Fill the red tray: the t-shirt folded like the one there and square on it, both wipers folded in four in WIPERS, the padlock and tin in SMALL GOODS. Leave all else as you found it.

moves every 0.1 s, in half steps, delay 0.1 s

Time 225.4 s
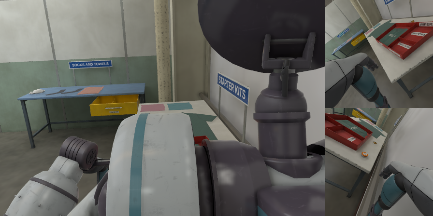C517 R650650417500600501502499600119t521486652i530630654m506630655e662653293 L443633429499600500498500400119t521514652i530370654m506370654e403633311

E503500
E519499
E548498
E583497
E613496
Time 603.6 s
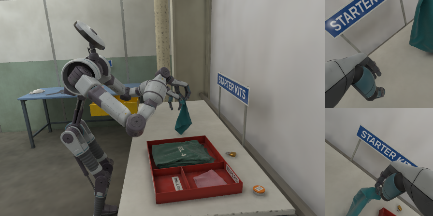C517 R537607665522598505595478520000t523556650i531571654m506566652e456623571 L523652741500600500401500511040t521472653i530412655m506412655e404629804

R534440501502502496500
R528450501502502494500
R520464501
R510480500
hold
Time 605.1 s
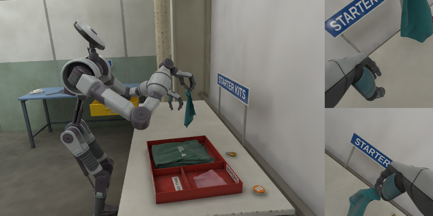C517 R545592665525597505595474519000t523556650i531571654m506566652e464614575 L523652741500600500401500511040t521472653i530412655m506412655e404629804

hold
hold
hold
hold
hold
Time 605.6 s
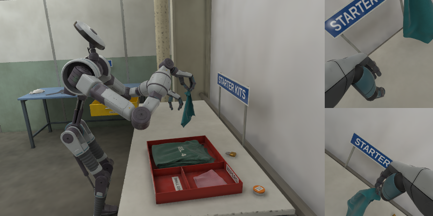C517 R545592665525597505595474519000t523556650i531571654m506566652e464614575 L523652741500600500401500511040t521472653i530412655m506412655e404629804

hold
hold
hold
hold
hold
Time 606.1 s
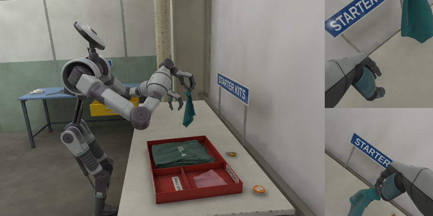C517 R545592665525597505595474519000t523556650i531571654m506566652e464614575 L523652741500600500401500511040t521472653i530412655m506412655e404629804

hold
hold
hold
hold
hold
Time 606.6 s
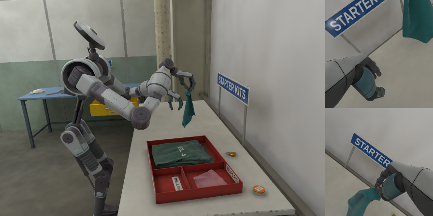C517 R545592665525597505595474519000t523556650i531571654m506566652e464614575 L523652741500600500401500511040t521472653i530412655m506412655e404629804

hold
hold
hold
hold
hold
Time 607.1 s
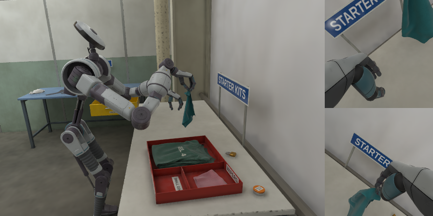C517 R545592665525597505595474519000t523556650i531571654m506566652e464614575 L523652741500600500401500511040t521472653i530412655m506412655e404629804

hold
hold
hold
hold
hold
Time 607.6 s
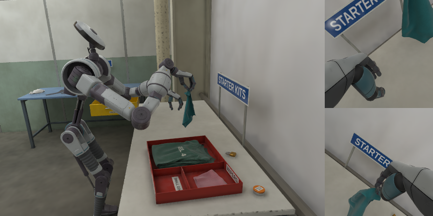C517 R545592665525597505595474519000t523556650i531571654m506566652e464614575 L523652741500600500401500511040t521472653i530412655m506412655e404629804

hold
hold
hold
hold
hold
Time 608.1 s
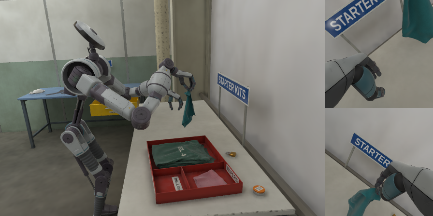C517 R545592665525597505595474519000t523556650i531571654m506566652e464614575 L523652741500600500401500511040t521472653i530412655m506412655e404629804

hold
hold
hold
hold
hold
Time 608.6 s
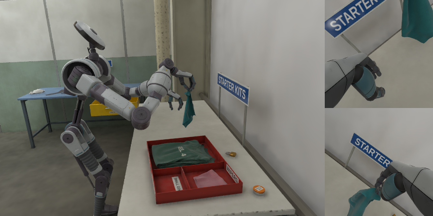C517 R545592665525597505595474519000t523556650i531571654m506566652e464614575 L523652741500600500401500511040t521472653i530412655m506412655e404629804

R500498498500494500500 L502498500496500500500t501502500i500498500m500498500
R500498498500488500500 L504494502490498500500t501504500i500496500m500496500
R500498498500480502500 L508488502482498501500t500504500
R500496498500474502500i498483493 L512486500478498501500
R502496498498472502500 L514486499476498501500t500501500
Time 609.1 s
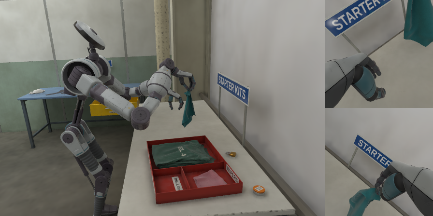C517 R545592665524597507593475527000t523556650i531571654m506566652e463614573 L523651740500600493401501511046t522475653i530409655m506409655e403629804

R502498498498472500500 L512488494476498501500
R502496500500472500500 L514488495476496501500
R500496498500472502500 L514486493476496501500
R502496498500472502500 L514486491476498501500
R502496498500472502500e499486484 L514488489476498501500
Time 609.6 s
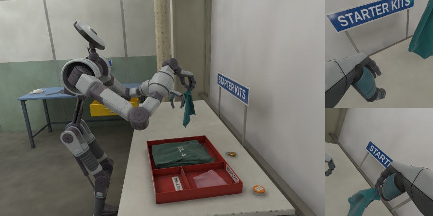C517 R545591665521597511583476550000t522556650i530571654m506566652e463612568 L527647738499596472400502508048t521476653i530408655m506408655e403631802

R502498500500472502500 L516488489476498501500
R500496498500472502500 L516488489478496499500
R500498500500472502500 L517492487478496499500
R502496498500472500500 L517490485476498501500
R502496500500472500500 L519488485476498501500
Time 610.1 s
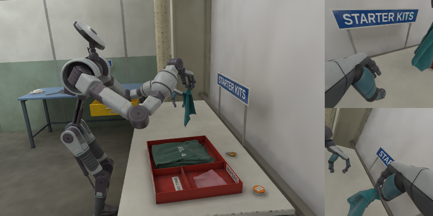C517 R545590665517597515568478570000t522556650i530570654m506566652e463609566 L531643734500588452400503505048t521476653i530408655m506408655e403635798

R502496498500472502500 L519490485476496501500
R500496500498472502500 L519492483476496501500
R500496500498472502500m501495498 L519492483476498501500
R502498500498472502500 L519492481476498501500
R502496500500472502500 L521490475476498501500
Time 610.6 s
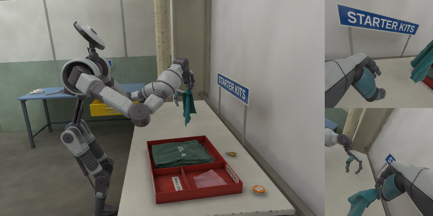C517 R545589665512598517547479586000t521556650i530570654m506566652e465606566 L536640729500575434400502502048t521476653i530408655m506408655e405639792

R502496500500472502500 L523492473476496501500
R500496500498474502500 L523492471476496499500
R500498500498474502500 L521494467478496499500
R502496500498472502500 L522492463476498501500
R502496500500472502500 L526492463476498501500
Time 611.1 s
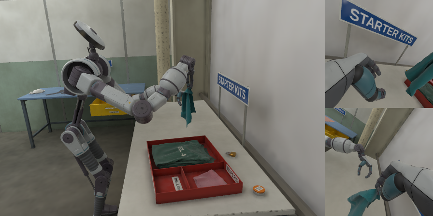C517 R545588665506598518525481595000t521556650i530569654m506567652e468603570 L542637721502559419400502499048t521476653i530408655m506408655e409645783

R502496502498472502500 L526492461476496501500
R502498500498472500500 L526494459476496501500
R500496500498472500500 L526492459478496501500
R500498500498478502500 L521496467482498501500
R500496502500484502500 L515496475486498499500
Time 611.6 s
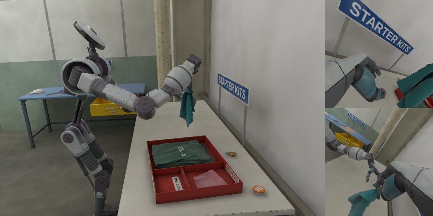C517 R545587665501598518499482598000t520556650i530569654m506567653e472598576 L549635710503540408400500496048t521476653i530408655m506408655e413650772

L509498486
R500500500
R500498500498500500500
hold
hold
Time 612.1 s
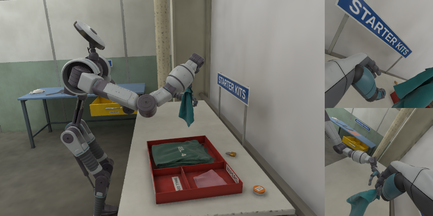C517 R545587665499598518493482598000t520556650i530569654m506567653e474596578 L551634706504534406400500496048t521476653i530408655m506408655e414651768

hold
hold
hold
hold
hold
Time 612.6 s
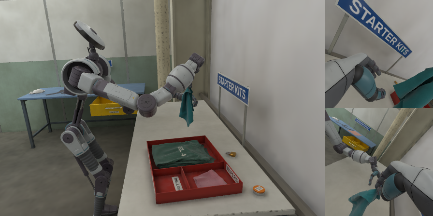C517 R546587665498599517493483598000t520556650i530569654m506567653e474596578 L551634706504534406400500496048t521476653i530408655m506408655e414651768

hold
hold
hold
hold
hold
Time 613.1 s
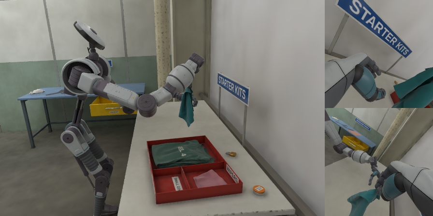C517 R545587665499599517493483598000t520556650i530569654m506567653e474596578 L551634706504534406400500496048t521476653i530408655m506408655e414651768

hold
R498502500500494500500 L500500498500502500500
R498502500500490500500 L500498496500506500500
R498504500500484500500 L498498494500510500500
R496504500500480500500 L498498492500512500500
R494506500500478500500 L500498492500512500500
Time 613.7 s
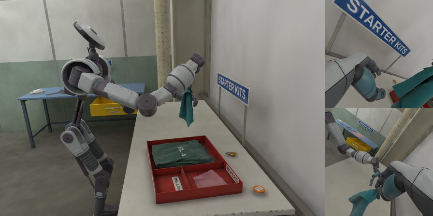C517 R545587665498598517486483597000t520556650i530569654m506567653e475595579 L551633706501534406400500500048t521476653i530408655m506408655e416650768

R496504500500478500500 L500494490500514500500
R496504500500478500500 L498494490500514500500
R494506500500476500500 L498498490500512500500
R494506502500476500500e510478504 L500496492500512500500
R496504500500478500500e510466494 L500496492500514500500
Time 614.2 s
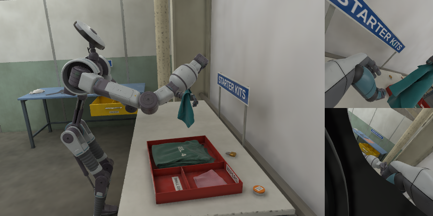C517 R543589665494598517466482592000t520556650i530568654m506568653e477593584 L550633703489534407401500511048t521476653i530408655m506408655e421648767

R496502498500478500500e510460492 L498496490500514500500
R494504500500478500500e510462494 L498496488500512500500
R494506502500478500500e510464498 L498498490500512500500
R494504502500478500500e510464500 L500498492500514500500
R496502500500478500500e510462502 L500494492500514500500
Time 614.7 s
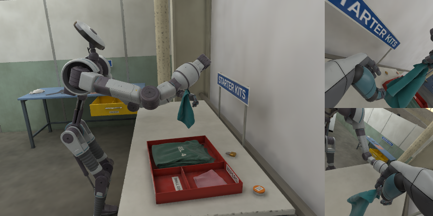C517 R542590665491598515448482583000t519556650i530568653m506568653e479584582 L549632700478534409403500523048t521476653i530408655m506408655e426645766

R496504500500478500500e510464504 L500498490500512500500
R496504500500482502500e508472504 L500496492500510500500
R496502500500488500500 L500496494502508500500
R498502500500494500500
hold
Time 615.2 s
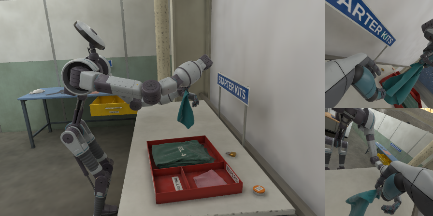C517 R541591665488598513434482573000t519556650i530568653m506568653e481576583 L549631699469534411406500533048t521476653i530408655m506408655e432642764

hold
hold
hold
hold
hold
